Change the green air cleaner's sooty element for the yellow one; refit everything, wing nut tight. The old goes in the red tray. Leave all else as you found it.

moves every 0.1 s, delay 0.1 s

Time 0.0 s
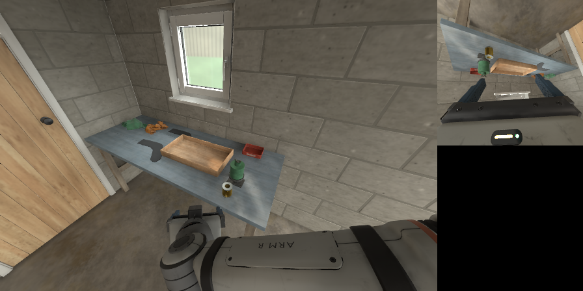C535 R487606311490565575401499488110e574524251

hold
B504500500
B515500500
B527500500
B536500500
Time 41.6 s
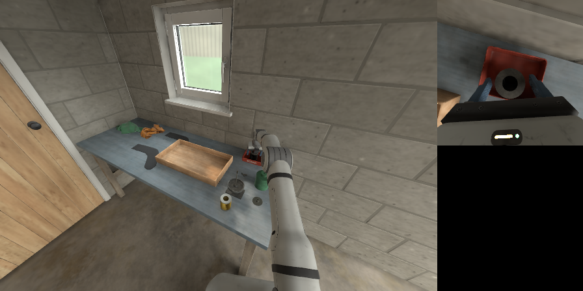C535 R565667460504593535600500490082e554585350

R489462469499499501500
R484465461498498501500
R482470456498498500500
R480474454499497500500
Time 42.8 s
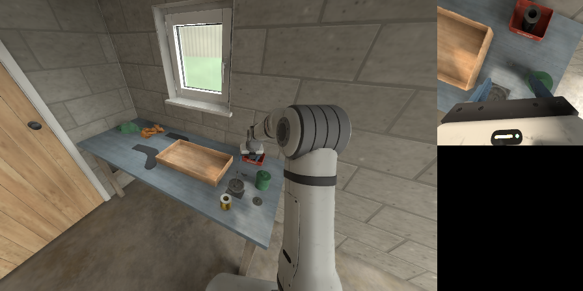C535 R542638405500595532600500502082e544535310

R473493450498494500500
R473496450498494500500
R472499451498493500500
R471505452498492500500
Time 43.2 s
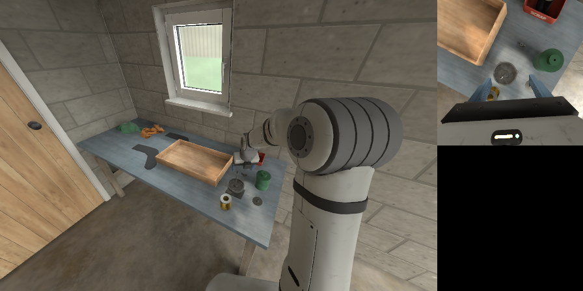C535 R531636384497595530599499511082e541526293

R471511453498491500500
R471520458498491501500
R472528464499491501500
R477538476499493500500
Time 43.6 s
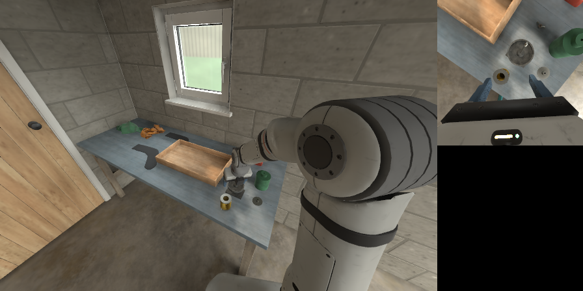C535 R517644363493596528597500525082e539523282

R483543488499495500500
R489538498499497500500
R495526502
R498513502
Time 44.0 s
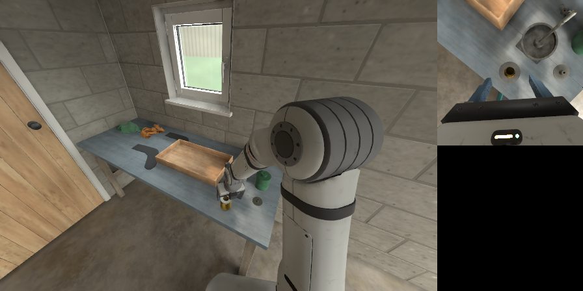C535 R513658360492596527595500530082e534526290

hold
hold
hold
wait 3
R500499501
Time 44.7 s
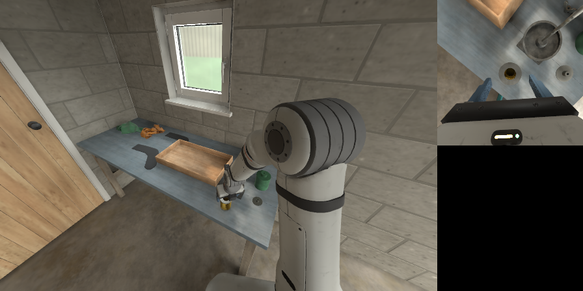C535 R512660361492596527595500530082e533527294

hold
hold
hold
R499509502
R499519505
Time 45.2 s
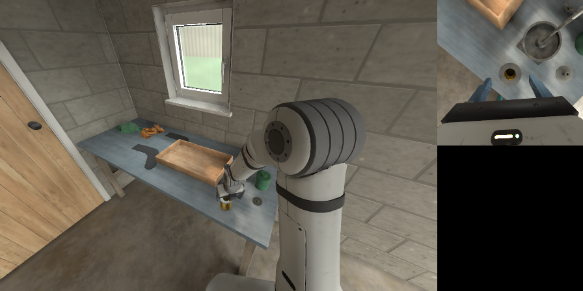C535 R512660361492596527595500530082e533527294

R498526507
R498525507
R498520505
R499514504
